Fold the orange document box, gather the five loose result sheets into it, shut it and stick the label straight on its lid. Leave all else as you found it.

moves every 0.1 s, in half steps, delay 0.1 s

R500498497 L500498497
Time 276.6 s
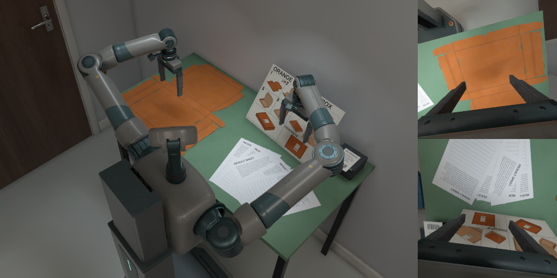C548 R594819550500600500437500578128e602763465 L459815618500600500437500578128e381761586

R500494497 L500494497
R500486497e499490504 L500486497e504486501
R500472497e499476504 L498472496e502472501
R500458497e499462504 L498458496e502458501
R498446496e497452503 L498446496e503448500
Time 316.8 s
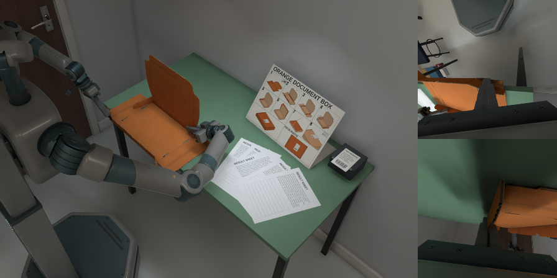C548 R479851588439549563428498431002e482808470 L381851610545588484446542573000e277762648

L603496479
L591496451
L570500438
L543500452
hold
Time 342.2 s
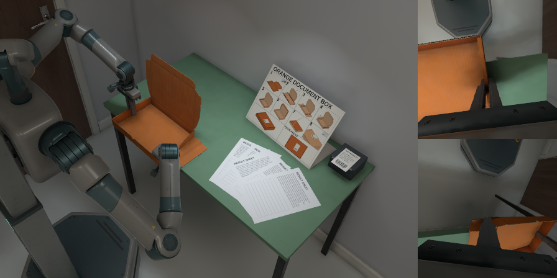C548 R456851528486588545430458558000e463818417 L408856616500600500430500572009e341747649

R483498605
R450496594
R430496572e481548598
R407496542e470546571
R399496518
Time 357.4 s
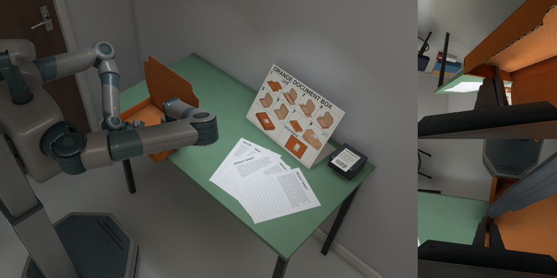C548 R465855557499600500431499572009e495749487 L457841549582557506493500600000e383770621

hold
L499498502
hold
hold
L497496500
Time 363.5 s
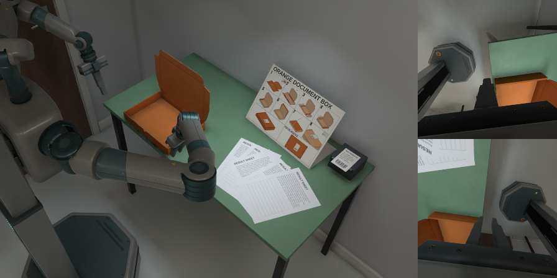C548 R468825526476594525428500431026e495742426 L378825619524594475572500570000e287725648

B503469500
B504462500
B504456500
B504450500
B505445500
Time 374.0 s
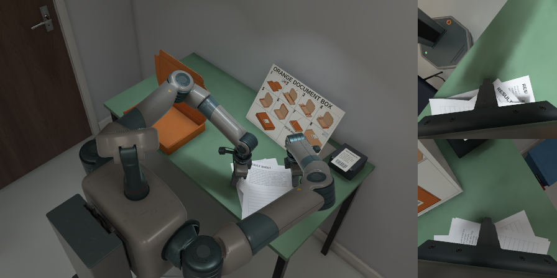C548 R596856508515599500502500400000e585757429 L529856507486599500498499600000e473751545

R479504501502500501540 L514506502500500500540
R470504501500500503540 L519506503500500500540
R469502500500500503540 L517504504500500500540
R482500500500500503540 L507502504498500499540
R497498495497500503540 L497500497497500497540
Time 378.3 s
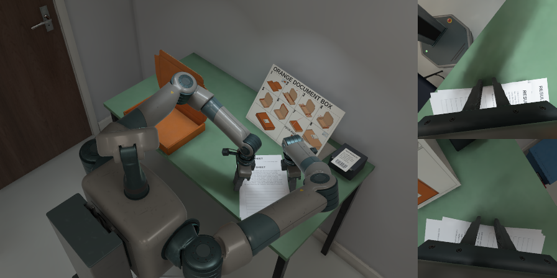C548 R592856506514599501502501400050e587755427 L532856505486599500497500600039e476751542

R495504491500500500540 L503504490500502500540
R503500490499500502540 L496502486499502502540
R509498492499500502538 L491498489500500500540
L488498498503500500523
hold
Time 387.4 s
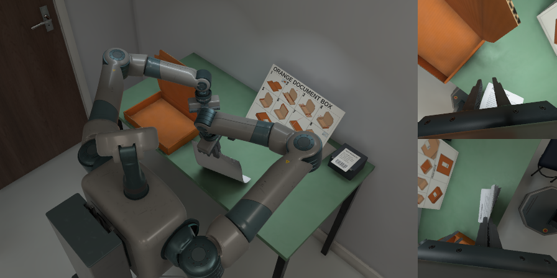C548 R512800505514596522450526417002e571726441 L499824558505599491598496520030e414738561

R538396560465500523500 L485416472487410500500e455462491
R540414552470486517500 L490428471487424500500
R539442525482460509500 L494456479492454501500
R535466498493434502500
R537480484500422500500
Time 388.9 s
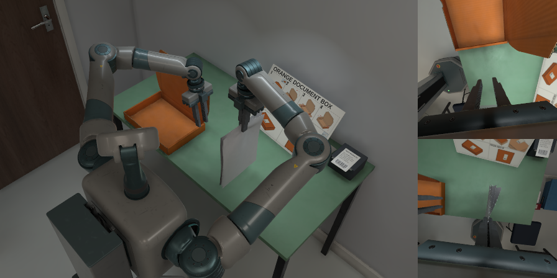C548 R534773510500600500569500427002e574722437 L496809553512598488572500569030e403730559

hold
hold
hold
hold
R499498494 L501496496
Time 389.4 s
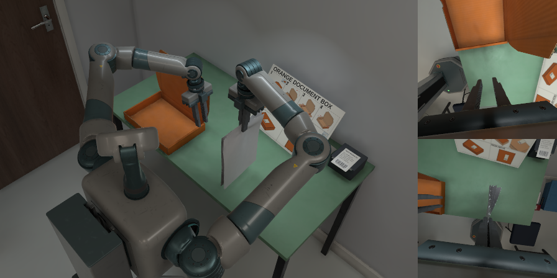C548 R534773510500600500569500428002e574722437 L496809553512598488572500569030e403730559

L502496494
R499498494
hold
hold
hold
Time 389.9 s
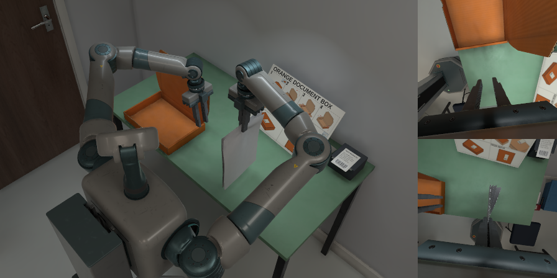C548 R534773510500600500569500428002e575722436 L496809553512598488572500569030e403730559

hold
B500502500
B499508500
B499515500
L494498501 B498522500
B497528501
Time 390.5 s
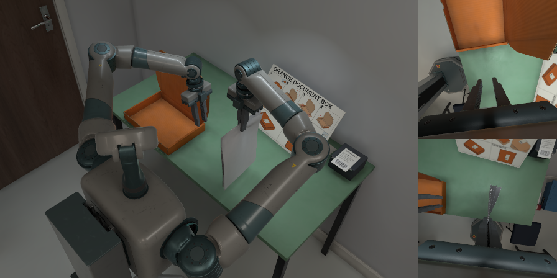C548 R532773511500600501569501428002e572722439 L494808555512599488572500569030e401730561

B496535501
B496541500
B496546500
R498498499 B496550501
B495554501
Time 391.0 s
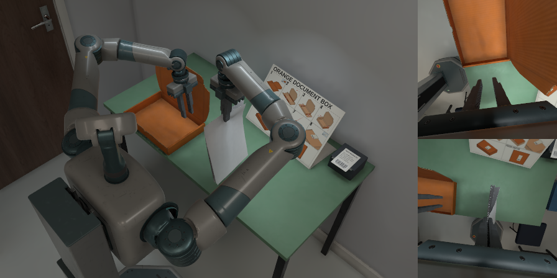C548 R516773525500600500570500428002e557722452 L478808568512598488572500569030e385730574

B494559500
B494562500
B494564501
B494565501
B493567501
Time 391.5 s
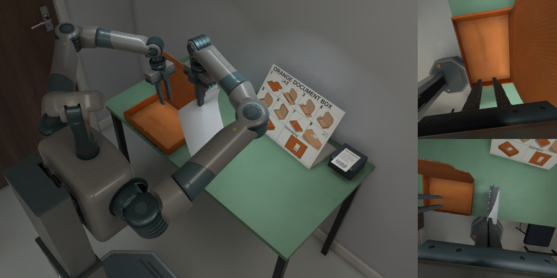C548 R494773544500600500570500428002e532722474 L456809587512598488572500570030e360730596

B493567501
B494566501
B494565501
B494563500
B494560500
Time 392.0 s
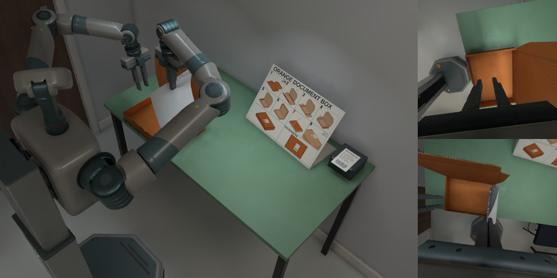C548 R463773571500600500570500429002e504722498 L424809614512598488571500570030e332730619

B495556501
B495552501
B495547501
B496542500
B497537500
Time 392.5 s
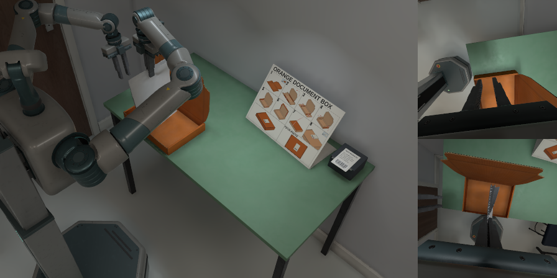C548 R439773591500600500570500429002e481722517 L401809634512598488571500570030e308730639

B497531500
B497524501
B498517501
B499511500
hold
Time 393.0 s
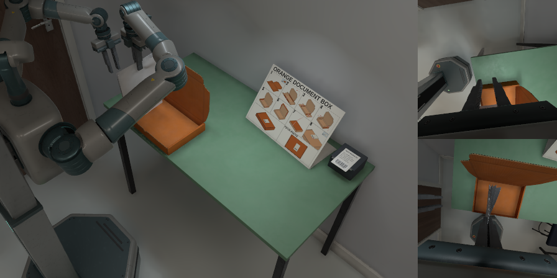C548 R427773601500600500570500429002e469722528 L389809644513598488571500570030e296730649

hold
hold
hold
hold
hold
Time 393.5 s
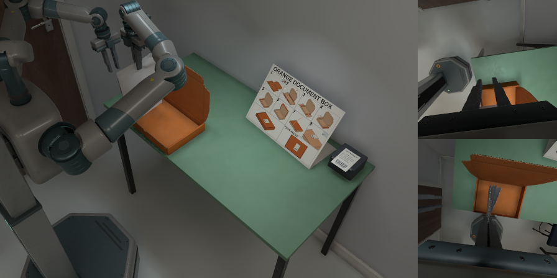C548 R427773601500600500570500429002e468722528 L388808644512598488571500570030e295730650

hold
hold
R501498496
hold
hold
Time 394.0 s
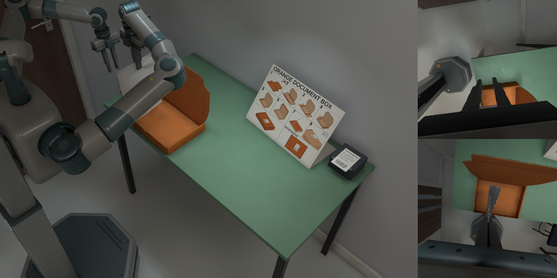C548 R427773601500600500570500429002e468722529 L388809644512598488571500570030e295730650

hold
hold
hold
R501504530 L537498528498512499500
R502510564499500502500 L575498557494526498500
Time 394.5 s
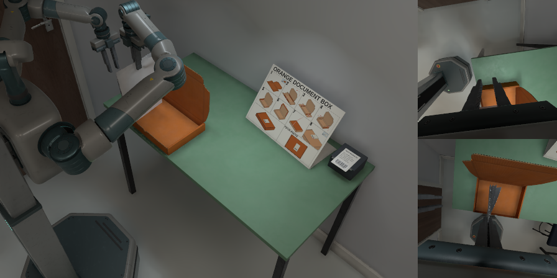C548 R426773601500600500570500429002e468722529 L388809644512598488571500570030e295730650

R502524588 L602500580491532498500e623518506
R504538589 L608502582490532497500e636520499
R502552569500502500500 L607500578491528495500e640526492
R500562547 L603496570494524495500e645530483
R510564513506500502500 L601494560495512493500e643532476
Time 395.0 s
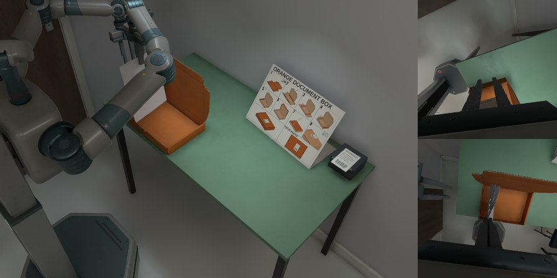C548 R427779618498600498570500428002e457726540 L408809661510597478585503553030e320734650

R525560482510500506500 L600496552495498493500e642532467
R538556461511500509500 L573498522495478493500
R541552454511500512500 L531496484498458496500
R541554451511500512500 L495494465500450497500
R541558448514500514500 L483492470501466498500
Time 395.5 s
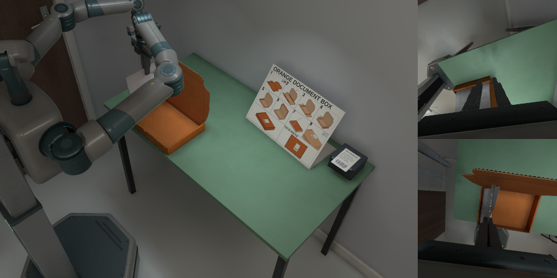C548 R433793616494600504569507428002e467736534 L427809669515595474581503558030e340738647

R547566443516500516500e578568406
R557572441519500518500e576572399 L501498493500496500500
R558574439519500518500e566576396
R556572440519500518500e558578390
R553572440520500519500e549584385
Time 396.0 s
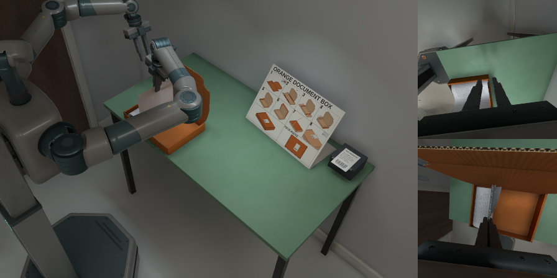C548 R443807606483597515568522430002e484751513 L425809666520595477572502570030e333737648

R554578438525498526500e544592370
R558584434530498530500
R562588432533500533500
R561586433534502531500
R553578443531502528500
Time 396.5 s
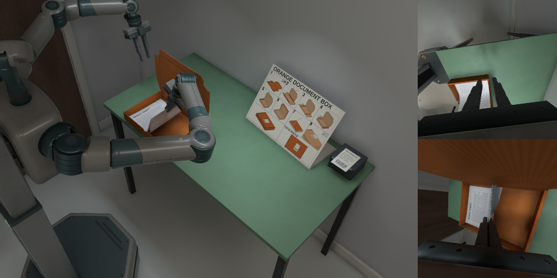C548 R456825592465588532562547437002e494772483 L425809666520595477572502570030e332737648

R543570452529500527500
R537566458528500526500
R532558464523500522500
R522536477
hold
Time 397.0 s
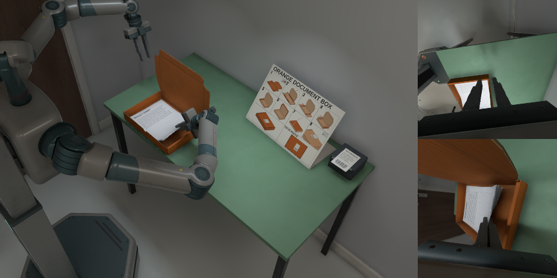C548 R468844580447567552546575452002e491791460 L425808666520595477572502570030e332737648

hold
hold
hold
hold
R496498502 L496498499
hold
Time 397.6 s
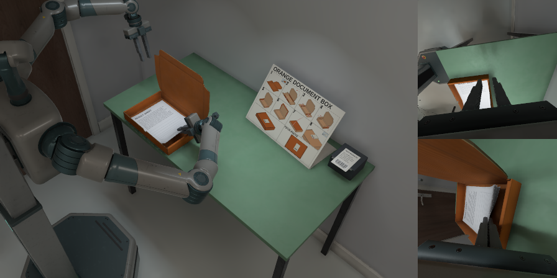C548 R469846579445565554545576454002e490793459 L425808666520595477572502570030e333737648

hold
R497498500
hold
hold
R496496499502500501512
R498490499
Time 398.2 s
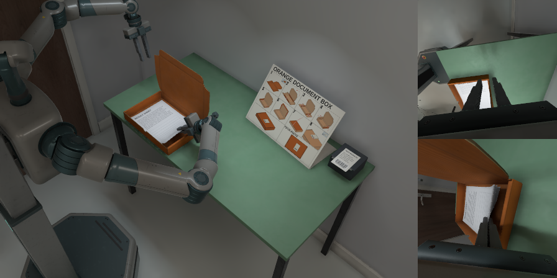C548 R469846579445565553545576454002e490793459 L425809666520595477572502570030e332737649

R509476486e507484495
R525460474
R535450461
R534444463497502497500
R516426484480510486500
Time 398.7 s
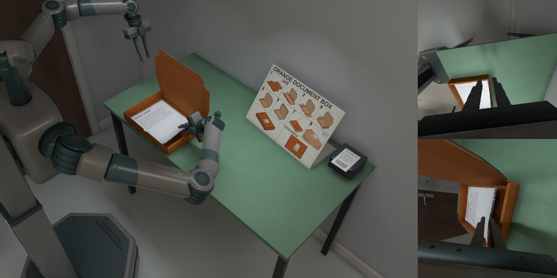C548 R472840575445564554544577454014e491789456 L425809666520595477572502570030e332737649

R491406508462520476500
R474392531451532472500 L501498496
R468390541450544476500e523380600 L507500488
R466388547453554482500 L517500480
R461384556453566487500 L522498474
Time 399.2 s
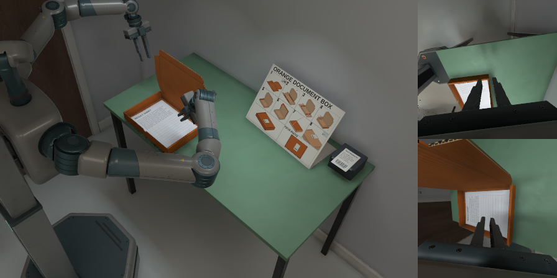C548 R471820578465584542544554428014e497770464 L425809665520595477572502570030e333737648

R457378563455574491500 L524496471e528496492
R457376573457582495500 L526496469
R459378578459584497500 L524498471
R462382583463586498500e423382665 L515498479
R468388588466586497500 L506498490
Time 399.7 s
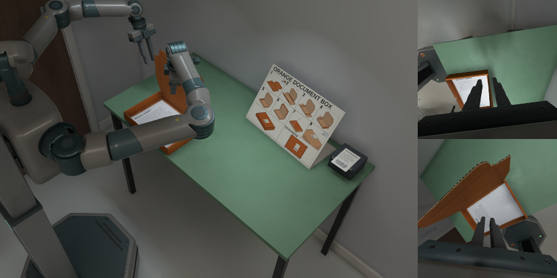C548 R463793593490597522495522403014e492743496 L431809659520595477572502570030e337736647

R479402587473578498500
R490418583477568499500
R503438578483558499500
R516466568488542498500
R527494559494528498500
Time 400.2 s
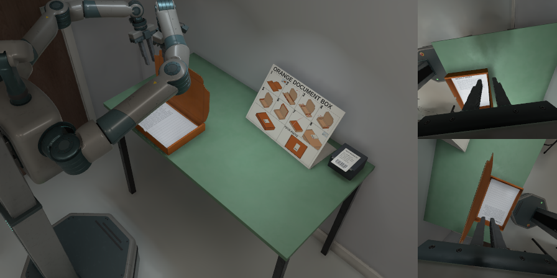C548 R458774611498600504445502417014e469723528 L432809659520595477572502570030e338736647

R536512554496520499500
R537518549498516499500
R526514532
hold
hold
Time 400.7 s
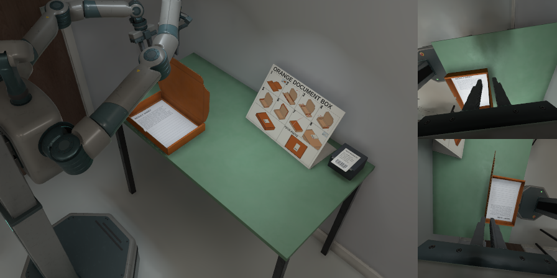C548 R464773625498600498428497430014e452724544 L432809659520595477572502570030e338736647

hold
hold
R500500497500500500500 L500498497
hold
R498510496500500500514 L506498490
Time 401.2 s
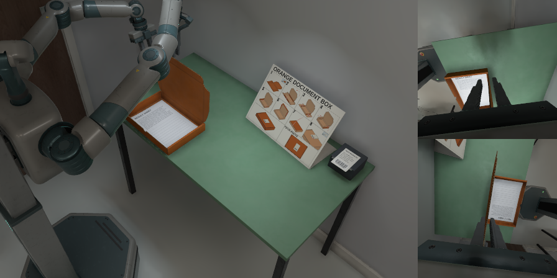C548 R465773626499600499428498430014e451724544 L432809658520595477572502570030e338736647

R499528492 L519498474
R499544492 L532498462
R501550493 L539498457
R499542494e506520502 L531498466
Re499512504
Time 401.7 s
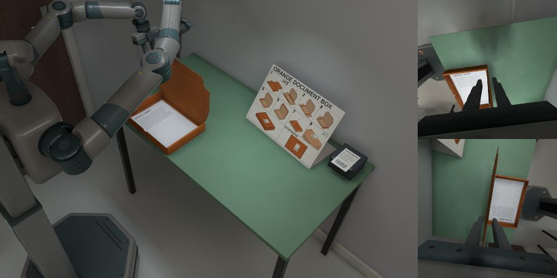C548 R465780626499600499428498430028e455728543 L437809653520595477572502570030e341736646

L503496490
R497498495 L498496496
hold
hold
hold
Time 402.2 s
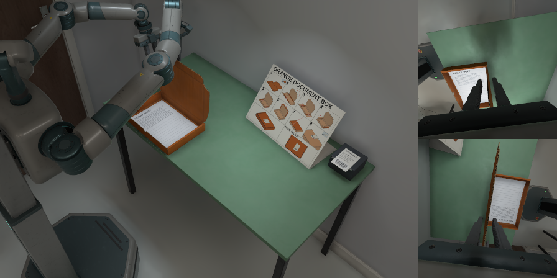C548 R465783626499600499428498430028e456729542 L439809651520595477572502570030e343736645

hold
R501498493 L501496496
R502498491
hold
L501498496
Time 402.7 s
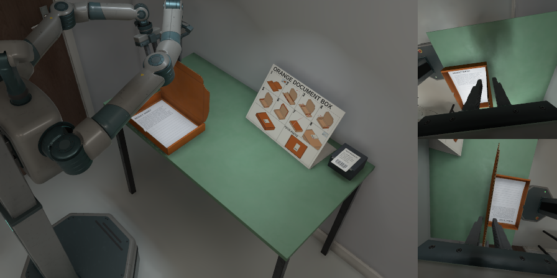C548 R465783625499600499428498430028e456729542 L439809651520595477572502570030e343736645

hold
hold
R498498496500500500472 L500498497500500500470
hold
hold
hold
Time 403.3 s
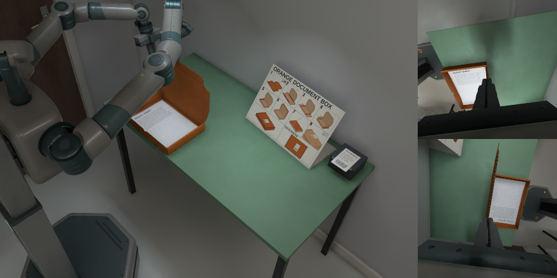C548 R465783625498600499428498430002e456729542 L439809651520595476572502570002e343736645

hold
R499500494506500492500
R498500493516500484500
R496502492522500477500
R496502489525500474500
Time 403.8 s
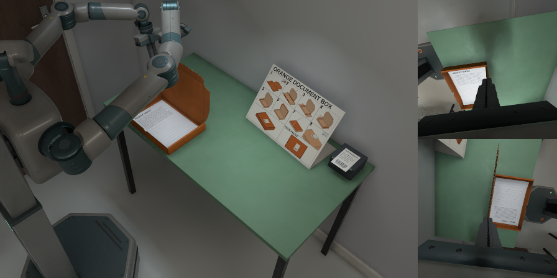C548 R465783625505600504428506431002e460728538 L439809651520595477572502570002e343736645

R496504492526500472500e545488449
R495504491534500466500
R495504491540500458500
R495506488547500450500
R496510489552500444500
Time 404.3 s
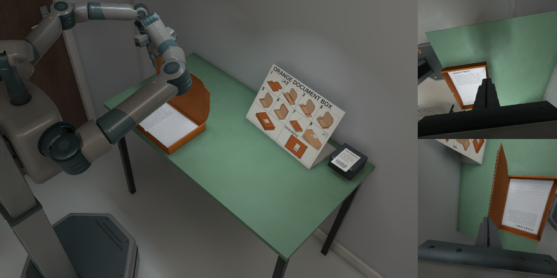C548 R464784624531590530435543437002e472725525 L440809651521595477572501570002e343736645

R495512491556500440500
R495512491558500437500
R495514491558502437500
R498514493558502437500e484564544
R501516496560502438500e470574558
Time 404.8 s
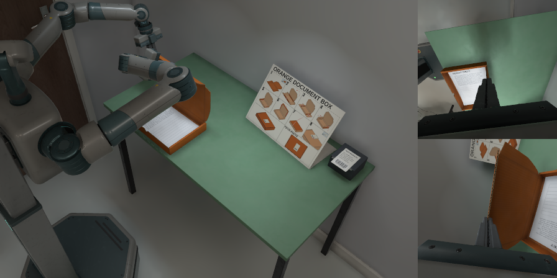C548 R462786622564544563469590470002e476728521 L440809651521595477572501570002e343736645

R501514496560502438500e463588563 Le514502496
R497512495549502447500e465582554
R497506495528502469500
hold
hold
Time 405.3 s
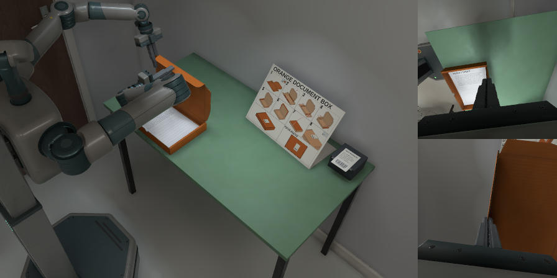C548 R462788622571492570506600506002e469744532 L440809651521595477572501570002e343735645

hold
hold
R501498496497502503526
R498492490478502523500
R490484484456502547500e530430455
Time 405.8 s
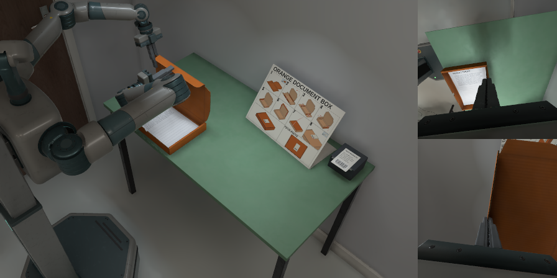C548 R462788622572495570504600504002e469744533 L440809651521595477572501570002e343735645

R485474480444500558500e532410443
R484468479447500557500e526410444
R484460484451498553500e517422452
R488460490452500554500
R497462497448500556500
